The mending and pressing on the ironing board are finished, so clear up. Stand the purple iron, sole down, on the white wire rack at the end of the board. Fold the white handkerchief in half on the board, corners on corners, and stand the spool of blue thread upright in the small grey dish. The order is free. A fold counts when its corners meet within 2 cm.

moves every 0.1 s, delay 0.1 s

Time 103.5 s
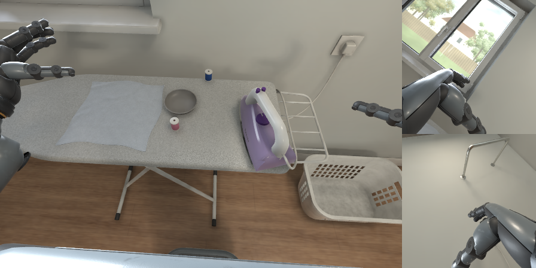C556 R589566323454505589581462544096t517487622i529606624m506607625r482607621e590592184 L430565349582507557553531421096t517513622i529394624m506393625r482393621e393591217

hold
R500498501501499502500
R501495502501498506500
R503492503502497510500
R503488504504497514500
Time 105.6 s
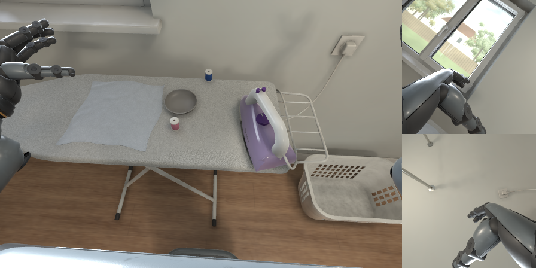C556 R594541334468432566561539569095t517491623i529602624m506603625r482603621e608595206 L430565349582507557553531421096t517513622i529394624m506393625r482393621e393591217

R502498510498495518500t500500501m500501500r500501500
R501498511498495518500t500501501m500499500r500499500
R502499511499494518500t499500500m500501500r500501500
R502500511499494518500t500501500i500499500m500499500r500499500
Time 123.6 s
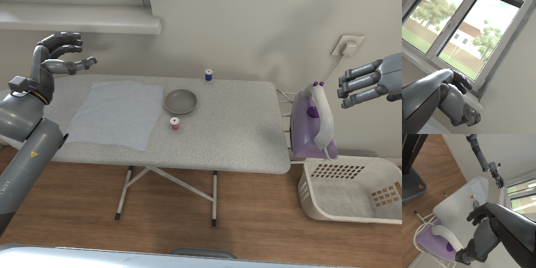C556 R590577328511591541401510504073t517502623i528591624m506591624r483592621e628575238 L433583375572520566559533426055t517489624i527418625m506418625r484417621e400605243

L546533546491502514500e519511552
L555531544491505517500e521506554
L563528540492507520500e522502555
L568524534492509522500e524497555
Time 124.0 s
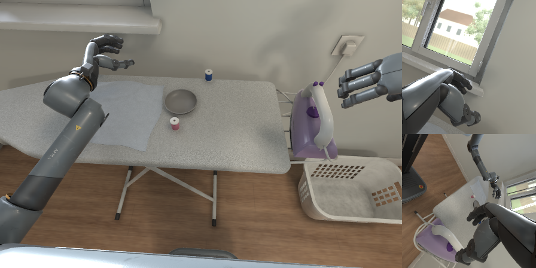C556 R590578328511591541401510504073t517502623i528591624m506591624r483592621e628575238 L450597392569540560549535420055t517489624i527418625m506418625r484417621e406608260

L571520528493511524500e525492553
L570516522494513526500e526487551
L565513517496513527500e526483547
L560509512497513527500e525480543
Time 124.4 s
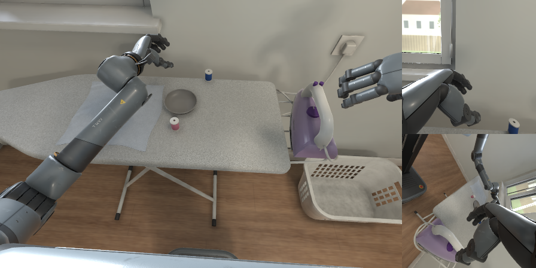C556 R589577328511591541401510504073t517502623i528591624m506591624r483592621e628574238 L483608405556571543518540410055t517489624i527418625m506418625r484417621e420603287

L552505508498513526500e524479538
L544502505499512525500e523479532
L535500503500511523500e521480527
L527499502500509520500
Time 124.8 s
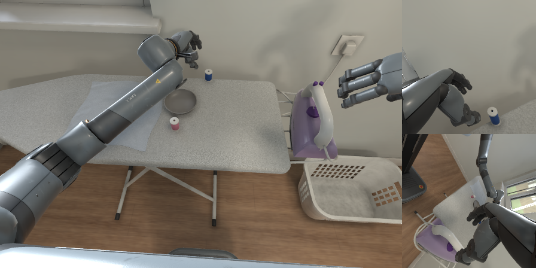C556 R589578328511591541401510504073t517502623i528591624m506591624r483592621e627575238 L504611408531589533486539409055t517489624i527418625m506418625r484417621e430594302

L521498501500507516500
R500499500 L514497501501505512500
L509498500501504508500
L504499500500502504500
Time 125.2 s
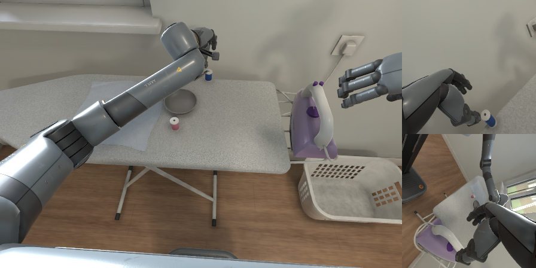C556 R590577329511591540401510504073t517502623i528591624m506591624r483592621e627574238 L511610408514594532468535412055t517489624i527418625m506418625r484417621e435589307

L501500500
L500500500500500500500
hold
hold
L500509500i500501500
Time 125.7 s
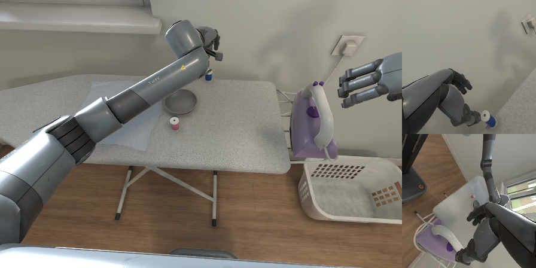C556 R590577329511591541401510504073t517502623i528591624m506591624r483592621e628574238 L512610408512594532467534412055t517489624i527418625m506418625r484417621e436588308

L500518500t500499500r500501500
L500524500
L500526500
L500527500m500501500
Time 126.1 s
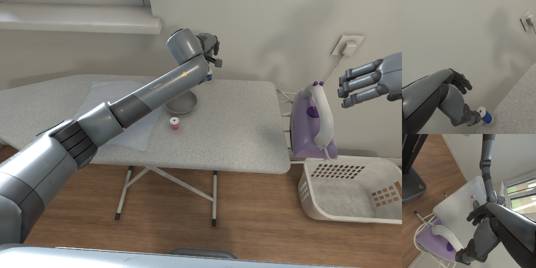C556 R590577329511591541401510504073t517502623i528591624m506591624r483592621e628575238 L512618408512594532467534412054t517488624i527418625m506418625r484418621e437592306

L500527499
L500524499
L501519500
L500511500
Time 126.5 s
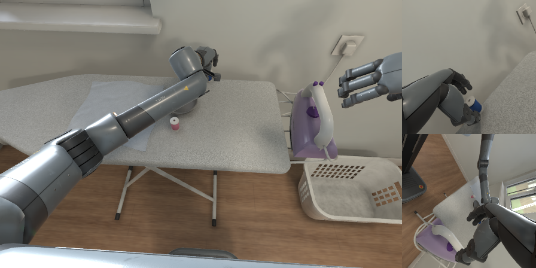C556 R590577329511591540401510504073t517502623i528591624m506591624r483592621e628575238 L512629408512594532467534412053t517488624i527418625m506419625r484418621e439595304

hold
hold
hold
hold
L500500500t500498500i500503500m500503500r500503500
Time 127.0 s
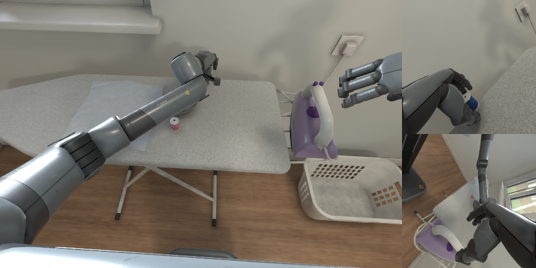C556 R590577329511591541401510504073t517502623i528591624m506591624r483592621e628575238 L512631408512594532467534412052t517488624i527419625m506419625r484419621e439595303

Lt500495500i500505500m500505500r500505500
Lm500505500
Lt500496500i500505500m500505500r500505500
Lt500496500i500505500m500505500r500505500
Lt500496500i500505500m500505500r500505500
